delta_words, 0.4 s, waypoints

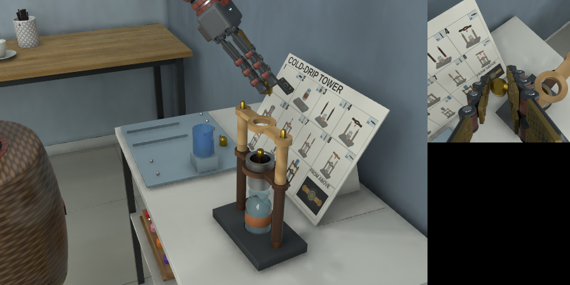R 101 328 870, 61 78 -17, -28 1 -96, 22. Base. Camera 664, -1 48 88, 100 2 0

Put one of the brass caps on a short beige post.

R right 15 up 28 near 138 cw 12 close 10 B500500500
